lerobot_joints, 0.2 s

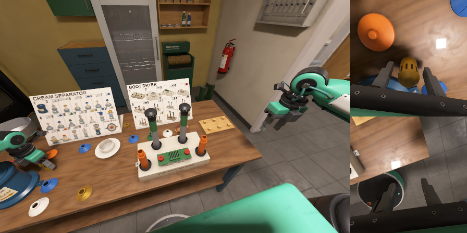R joints 96 100 -81 127 -82 102 -142, 353 -498 252, 1 -1 -100, -17 -98 0, 50. L joints 92 69 -114 85 93 -69 -14, 571 541 32, -1 0 -100, -50 -87 1, 60. Torso joints 549. Base. Head -15 42. Camera 134 -22 617, 72 -19 -67, -26 -97 0
{"right_j1.pos": 96.3, "right_j2.pos": 99.9, "right_j3.pos": -81.1, "right_j4.pos": 126.9, "right_j5.pos": -82.2, "right_j6.pos": 102.3, "right_j7.pos": -142.3, "right_grip.pos": 46, "left_j1.pos": 91.9, "left_j2.pos": 68.6, "left_j3.pos": -113.5, "left_j4.pos": 85.0, "left_j5.pos": 92.9, "left_j6.pos": -68.8, "left_j7.pos": -14.4, "left_grip.pos": 55, "t1.pos": 549.3, "forward.pos": 0.0, "left.pos": 0.0, "turn_left.pos": 0.0, "pan.pos": -15.0, "tilt.pos": 42.0}

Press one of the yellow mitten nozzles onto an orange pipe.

{"right_j1.pos": 96.3, "right_j2.pos": 99.9, "right_j3.pos": -81.1, "right_j4.pos": 126.9, "right_j5.pos": -82.2, "right_j6.pos": 102.4, "right_j7.pos": -142.3, "right_grip.pos": 46, "left_j1.pos": 92.0, "left_j2.pos": 68.6, "left_j3.pos": -113.5, "left_j4.pos": 85.0, "left_j5.pos": 92.9, "left_j6.pos": -68.9, "left_j7.pos": -14.5, "left_grip.pos": 55, "t1.pos": 549.3, "forward.pos": 0.0, "left.pos": -0.2, "turn_left.pos": 0.0, "pan.pos": -15.0, "tilt.pos": 42.0}
